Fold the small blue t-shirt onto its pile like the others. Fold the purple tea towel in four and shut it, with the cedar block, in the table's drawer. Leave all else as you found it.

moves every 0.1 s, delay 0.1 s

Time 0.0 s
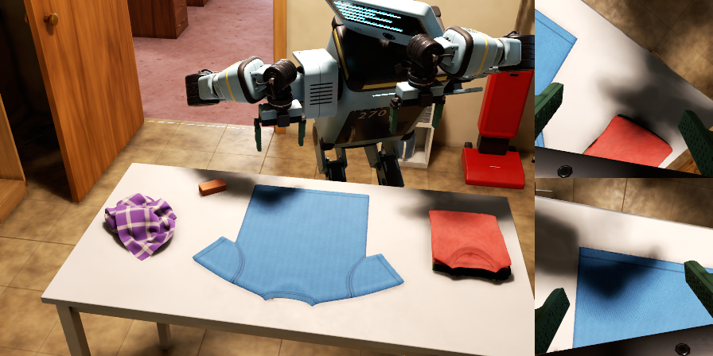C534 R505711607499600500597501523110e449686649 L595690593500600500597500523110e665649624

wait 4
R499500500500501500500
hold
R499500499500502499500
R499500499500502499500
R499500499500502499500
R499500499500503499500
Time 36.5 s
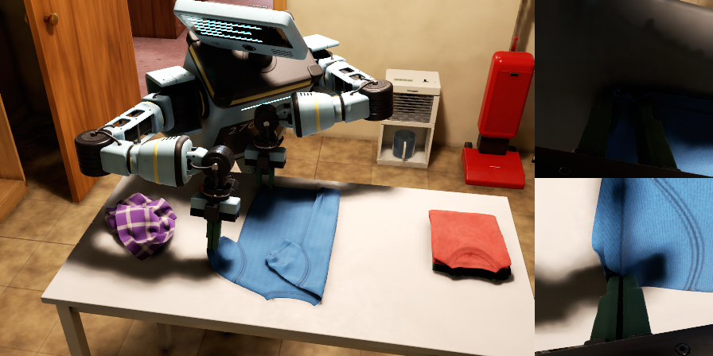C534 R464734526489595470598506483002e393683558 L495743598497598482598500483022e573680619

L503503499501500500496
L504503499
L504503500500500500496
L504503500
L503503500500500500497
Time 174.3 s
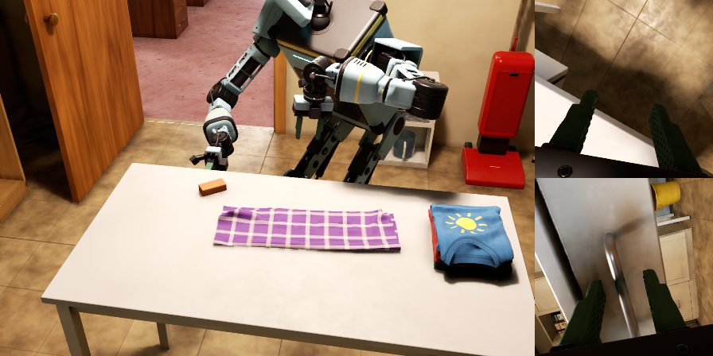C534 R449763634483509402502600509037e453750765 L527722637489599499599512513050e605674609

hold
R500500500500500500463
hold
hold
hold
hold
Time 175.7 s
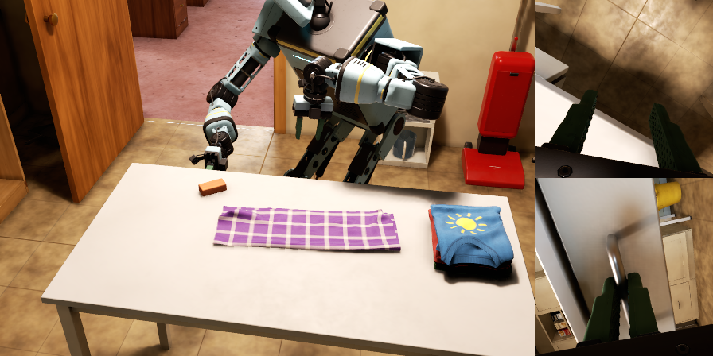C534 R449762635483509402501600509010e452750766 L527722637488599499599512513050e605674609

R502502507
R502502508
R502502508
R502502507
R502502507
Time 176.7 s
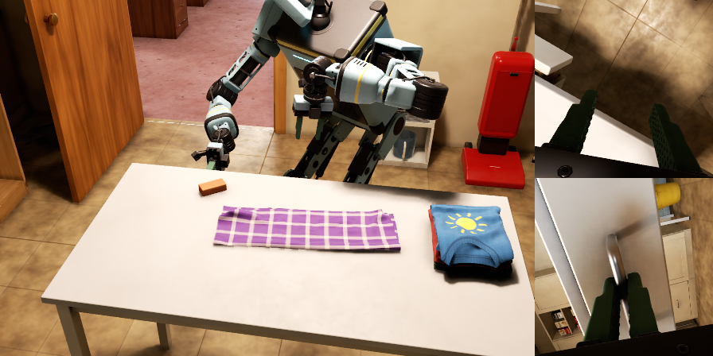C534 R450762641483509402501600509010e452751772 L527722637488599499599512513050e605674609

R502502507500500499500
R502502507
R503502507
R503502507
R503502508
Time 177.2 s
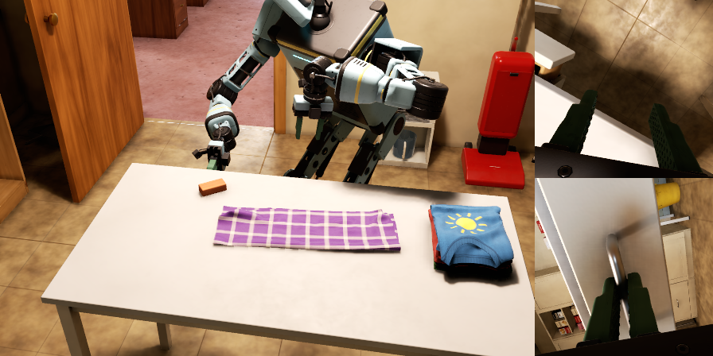C534 R451762644483509402501600509010e452751775 L527722637488599499599512513050e605674609

R503502508
R503502507
R503502507
R503502507
R503502507
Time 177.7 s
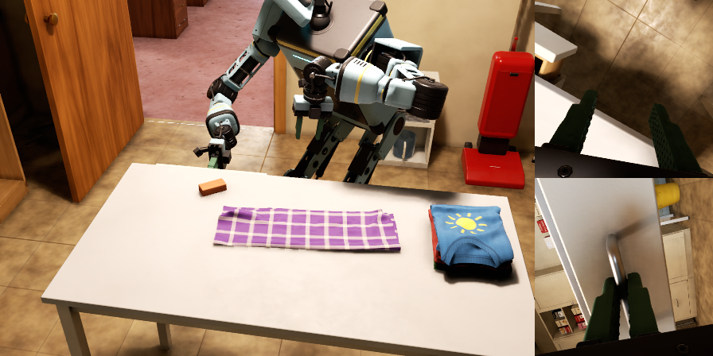C534 R451762647483509402501600509010e452751778 L527722637488599499599512513050e605674609

R503502507
R503502507
R503502507
R503502507
R503502507
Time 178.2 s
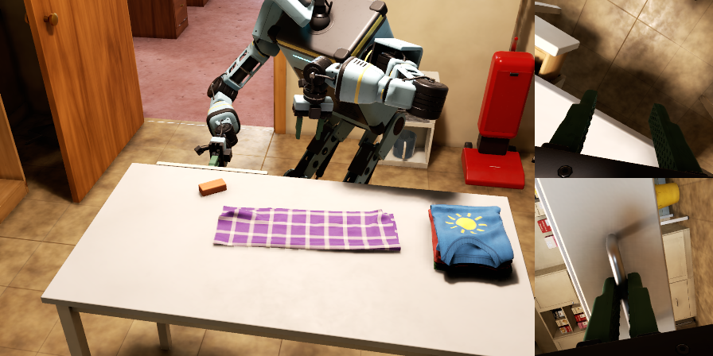C534 R452762650483509402501600509010e452751781 L527722637488599499599512513050e605674609

R503503508
R503503508
R503503507
R503503507
R503503507
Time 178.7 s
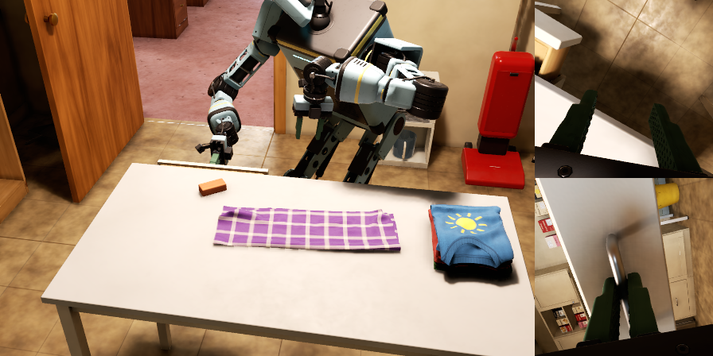C534 R452762653483509402501600509010e452751784 L527722637488599499599512513050e605674609

R503503508
R503503508
R503503507
R503503507
R503503508
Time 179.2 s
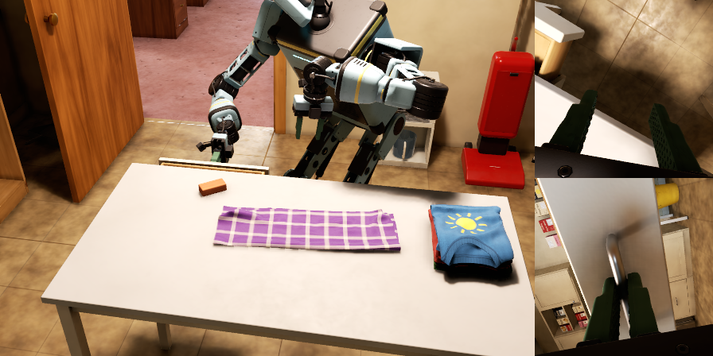C534 R453762656483508402501600508010e452752787 L527722637488599499599512513050e605674609

R504503508
R503503507
R503503507
R504503507
R504503508
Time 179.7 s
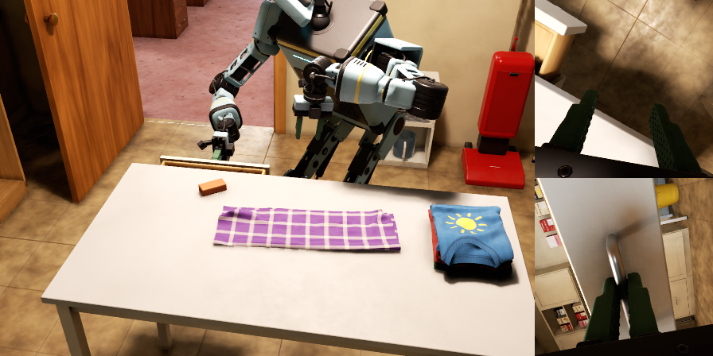C534 R453762660483508402501600508010e453751790 L527722637488599499599512513050e605674609

R504503508
R504503507
R504503507
R504503507
R504503507
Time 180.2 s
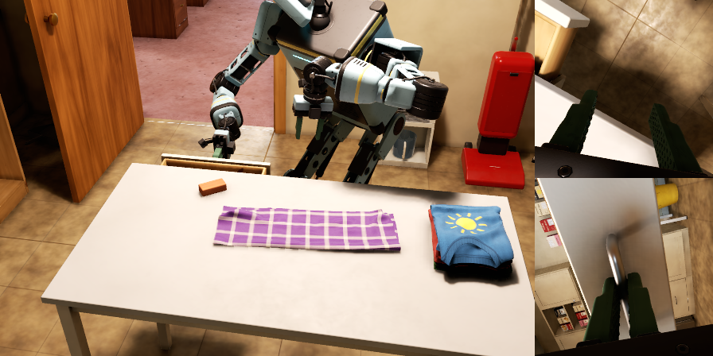C534 R454762663482508402501600508010e453751793 L527722637488599499599512513050e605674609

R504503507
R504503508
R504503508
R504503507
R504503507
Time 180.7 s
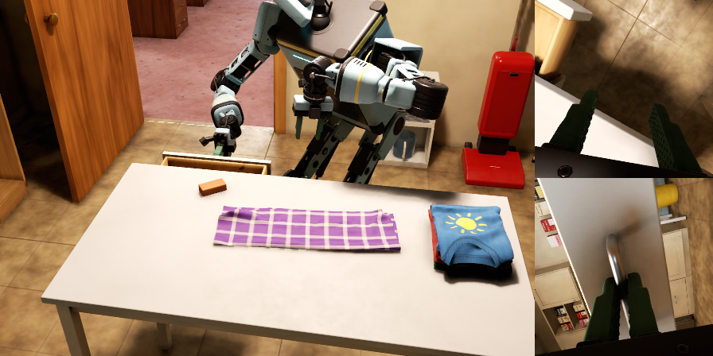C534 R454762666482508402501600508010e454751796 L527722637488599499599512513050e605674609

R504503507
R504503507
R504503507
R504503508
R504503508
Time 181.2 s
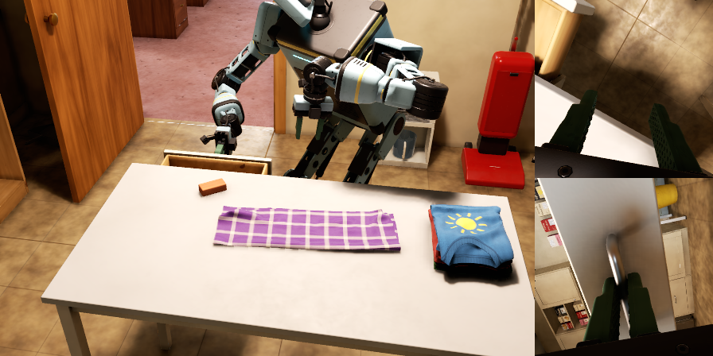C534 R455762669482508402501600508010e454751799 L527722637488599499599512513050e605674609

R504503507
R504503507
R504503507
R505503508
R505503508
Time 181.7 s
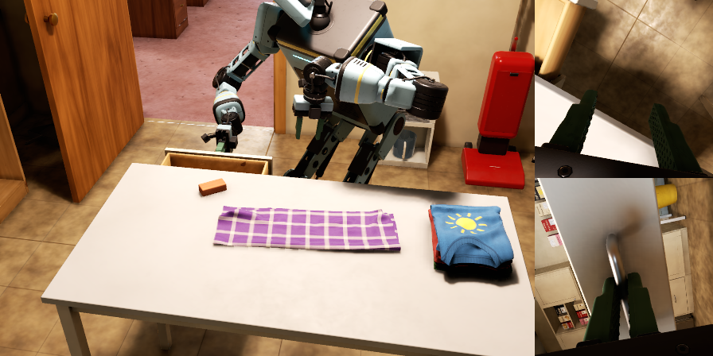C534 R455762672482508402501600508010e455751802 L527722637488599499599512513050e605674609

R504503507501499499500
R504503507
R505503507
R505503507
R505503507
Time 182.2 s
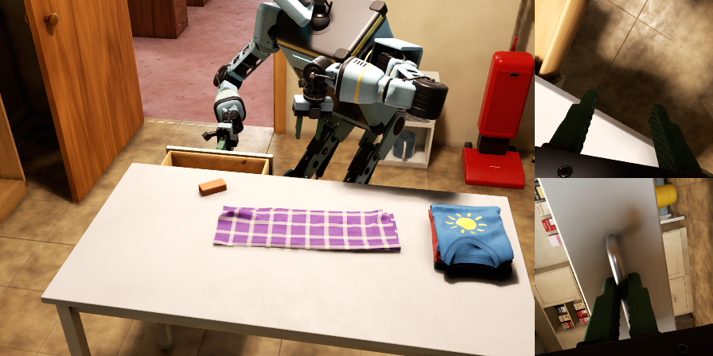C534 R456762675482508402501600508010e456750805 L527722637489599499599512513050e605674609

R505503507
R505503508
R505503508
R505503507
R505503507
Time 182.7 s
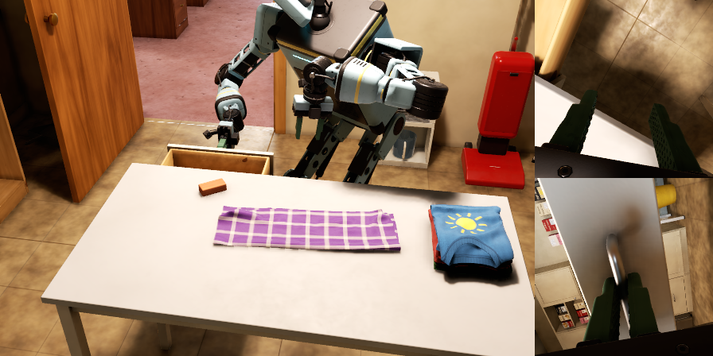C534 R456762678482508402501600508010e457749808 L527722637489599499599512513050e605674609

R505503507502498499500
R505503507
R505503507
R505503507
R505503508
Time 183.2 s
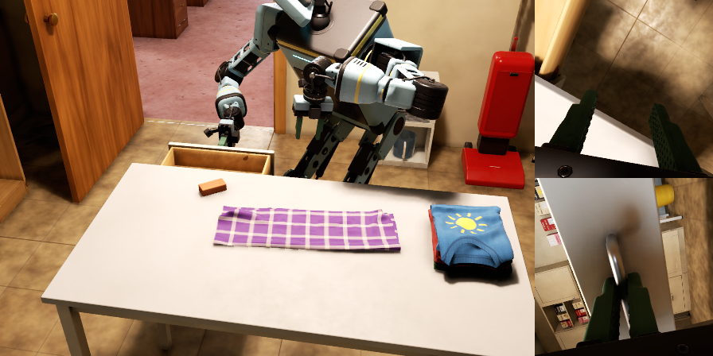C534 R457762681483509402501600509010e457748811 L527722637489599499599512513050e605674609

R505503508
R505502507
R505502507
R505502507
R505502507
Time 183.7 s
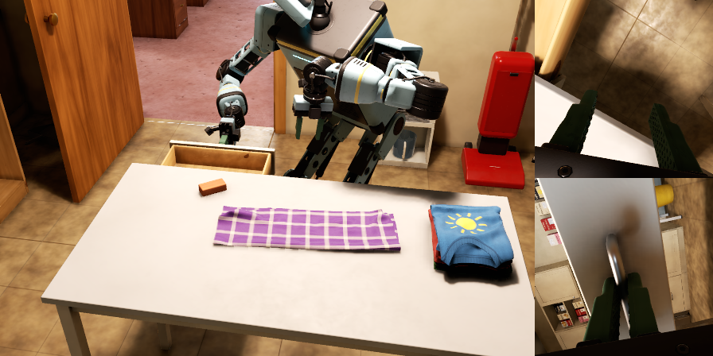C534 R457762684483509402501600509010e458747814 L527722637489599499599512513050e605674609

R505502507
R505502507
R505502507
R505502507
R505502507
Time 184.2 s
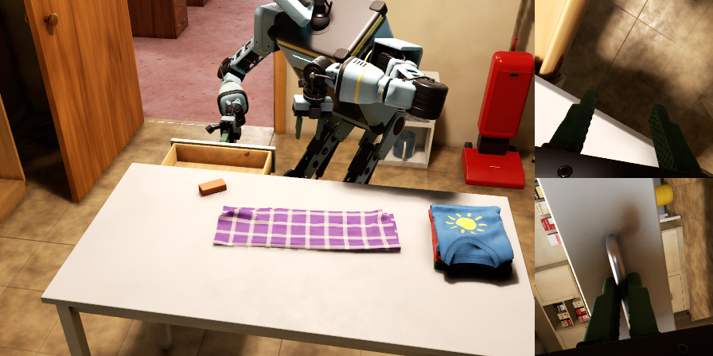C534 R458762687483509402501600509010e459747817 L527722637489599499599512513050e605674609

R505502507
R505502507
R505502507
R505502507
R505502507
